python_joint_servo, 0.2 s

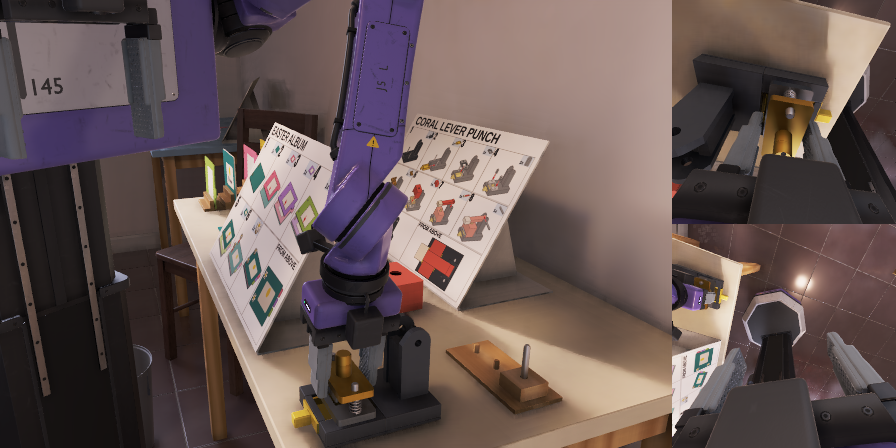R joints 170 27 36 133 -14 -70 72, 334 -132 1134, 0 0 -100, 0 -100 0, 94. L joints 114 -1 26 103 -36 -43 41, 388 100 835, -18 10 -98, -49 -87 0, 48. Torso joints 819. Base. Camera 733 -337 1190, -60 74 -30, 78 63 -1
right.servo_j([2.963, 0.474, 0.620, 2.319, -0.242, -1.216, 1.264])
right.gripper.move(0.094)
left.servo_j([1.998, -0.022, 0.460, 1.791, -0.637, -0.743, 0.707])
left.gripper.move(0.048)
torso.move(0.819)
base.move(0.000, 0.000, 0.000)

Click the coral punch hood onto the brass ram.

right.servo_j([2.964, 0.475, 0.620, 2.320, -0.242, -1.216, 1.264])
left.servo_j([2.047, -0.006, 0.475, 1.825, -0.616, -0.766, 0.708])
left.gripper.move(0.054)
